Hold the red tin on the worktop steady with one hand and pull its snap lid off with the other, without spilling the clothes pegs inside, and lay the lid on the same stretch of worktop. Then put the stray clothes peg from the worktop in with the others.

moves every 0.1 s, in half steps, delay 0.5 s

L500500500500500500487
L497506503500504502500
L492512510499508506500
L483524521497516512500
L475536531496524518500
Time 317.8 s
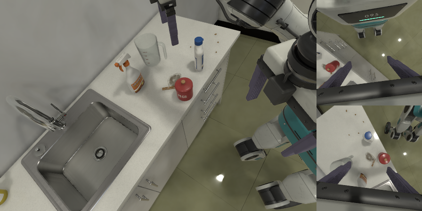C558 R488612392500600500526500403128e537558337 L541602290500600500526500403128e571554223

L469542536498528520500
L467542540499528522500
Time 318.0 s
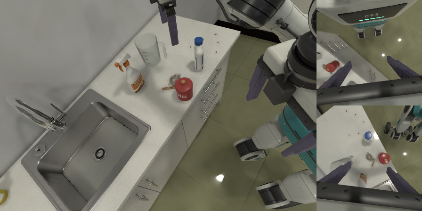C558 R488612392500600500526500403128e537558337 L541602290499600500525500403127e570554224

L466544542501530523500
L466544542501530523500
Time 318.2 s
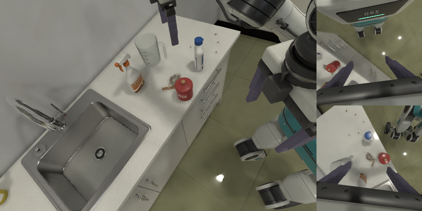C558 R488612392500600500526500403128e537558337 L540605292495600499519500402115e570555225

L466544542503530523500e490508508
L468544542505530524500
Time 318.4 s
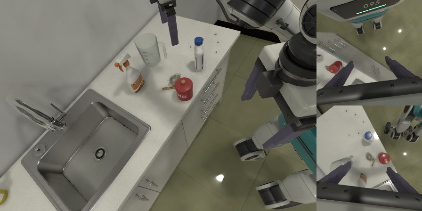C558 R488612392500600500526500403128e537558337 L536610296488599499509500400115e568556227

L468542542505530524500
L468542544505530522500
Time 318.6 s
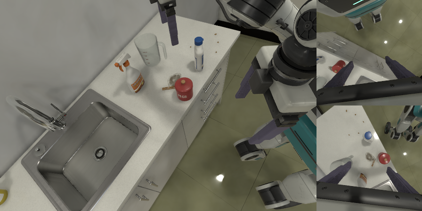C558 R488612392500600500526500403128e537558337 L532614301479598501497500400115e566557228

L468544544508530520500
L468544544510530521500
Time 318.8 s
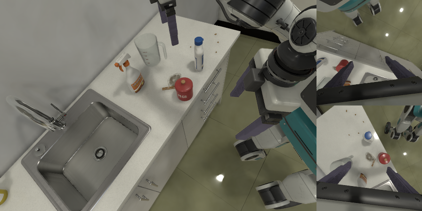C558 R488612392500600500526500403128e537558337 L529619306471596504486500401115e565558230

L470542544512530521500
L471540547512530521500
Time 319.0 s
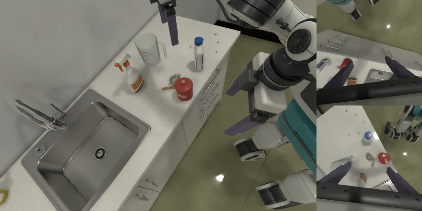C558 R488612392500600500526500403128e537558337 L525624310463593509474500403115e563560230

L471540547512530519500
L471540547515530518500
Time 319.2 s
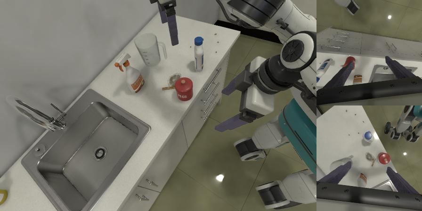C558 R488612392500600500526500403128e537558337 L521629315458589516463500407115e561562230

L473542545515530518500e477540493
L473540545516530518500
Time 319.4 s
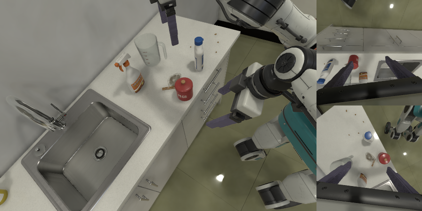C558 R488612392500600500526500403128e537558337 L518634320453585525453500412115e559566229

L473540547517530516500
L473540545517528514500
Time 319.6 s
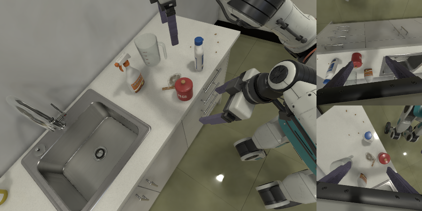C558 R488612392500600500526500403128e537558337 L515638325451580534443500418115e556570229

L475540546519528515500
L477540546519530515500
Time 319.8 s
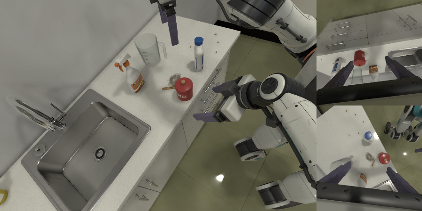C558 R488612392500600500526500403128e537558337 L512643330450575544434500425115e553574228

L476544544518528512500
L478550544516524510500
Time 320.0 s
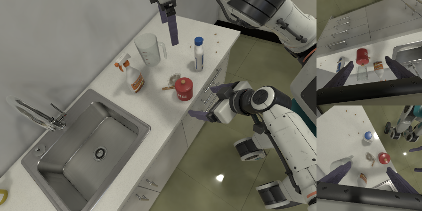C558 R488612392500600500526500403128e537558337 L509647336451569554425500433115e550580227

L481548539513516505500
L485540529
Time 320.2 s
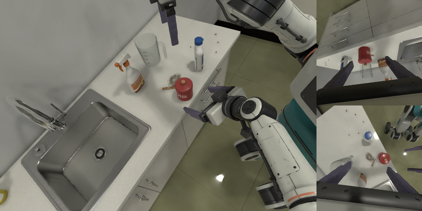C558 R488612392500600500526500403128e537558337 L506652341454562564419500442115e547588227

L490526516
L496510507
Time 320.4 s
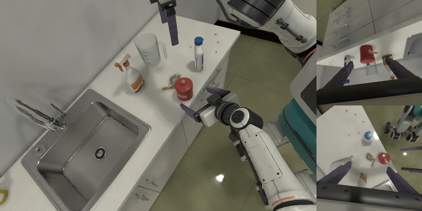C558 R488612392500600500526500403128e537558337 L504657346459555573413500452115e545596227

hold
hold
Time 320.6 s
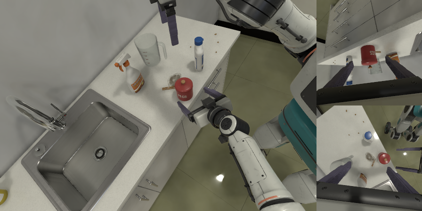C558 R488612392500600500526500403128e537558337 L502662350464551578409500458115e544603229

hold
Le501506496
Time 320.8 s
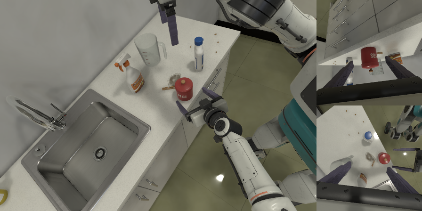C558 R488612392500600500526500403128e537558337 L501666353464550579409500458115e543607231

Re500500500 L498500500e500526490
Le501544486
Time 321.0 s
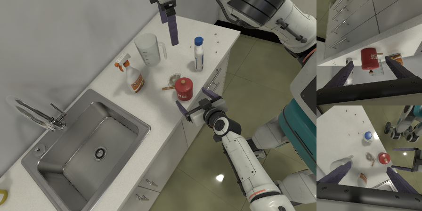C558 R488612392500600500526500403128e537558337 L501666353464550579409500458115e543607231

Le503554486
Le505558489
Le507550489
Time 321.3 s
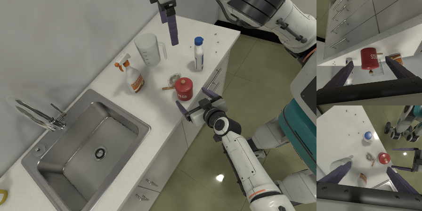C558 R488612392500600500526500403128e537559337 L501666353464550579409500458115e543608231

Re511488507
Re518478512
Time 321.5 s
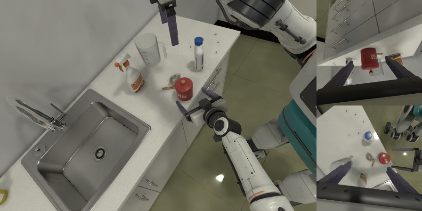C558 R488612392500600500526500403128e537558337 L501665353464550579409500458115e543612229

R502502498500500500460e518482510 L499502504
R502510492499496504460e517488496 L495510513e497494516
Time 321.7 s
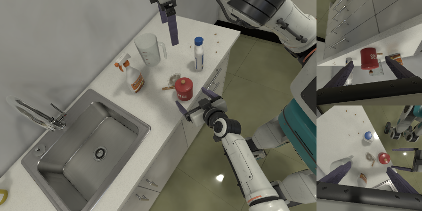C558 R488612392500600500526500403128e537558337 L501666353464550579409500458115e544618228

R504522482499494506460e517492481 L490522524
R508536473498488510500e522494466 L483530539
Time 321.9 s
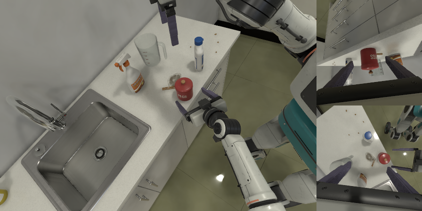C558 R488612392500600500526500403128e538557337 L501666353464550578409501458115e544622228

R512550464495484515500 L479534549
R515562452492482519500 L478530551
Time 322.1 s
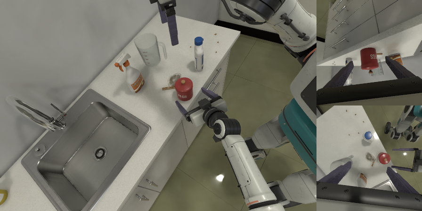C558 R488612392500600500526500403128e540555338 L501666353464550578409500458115e544622228

R516570446491480521500e541488462 L479522547
R517572442491478521500e551474485 L481514539500500502500
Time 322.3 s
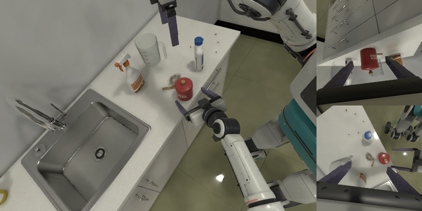C558 R488614391498600500527500404128e541554336 L500667355464550579409500458115e544621231

R519568445490478518460e544474497 L486508528500500502460
R517560451490480516460e529482500 L493504515500500500460
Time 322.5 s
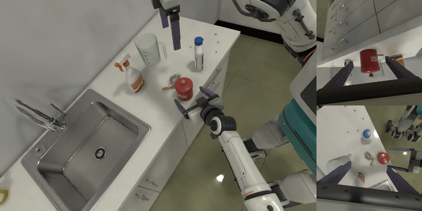C558 R489618388494600498532500405128e545554332 L498671360464550579409500458115e543623238

R514550458491484512462e518488504 L497500503500500500460
R510534472494488509500
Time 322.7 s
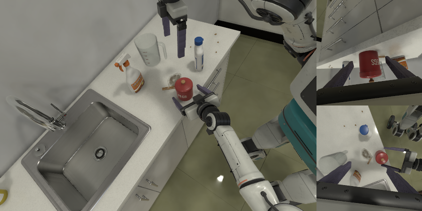C558 R491626382486599494539500408124e549552327 L495674365464550579409501458115e543623244

R508522483497492505500
R504510493 L500500500500500500460
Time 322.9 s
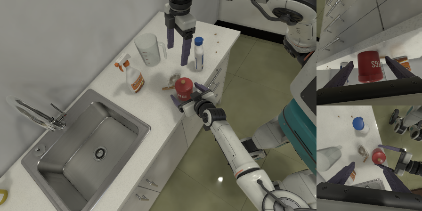C558 R493634376479597489547500412088e554549327 L493675369464550579409500458115e544623249

L500500500500500500460
L500500500500500500490
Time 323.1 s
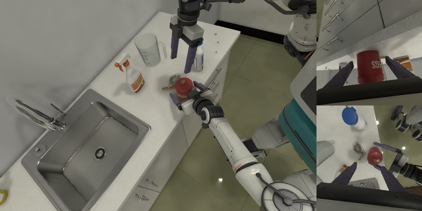C558 R495640371475595484553500415069e556548327 L493676370464550579409500458115e544622249

R500500500 L500500500500500500490
L500500500500500500490
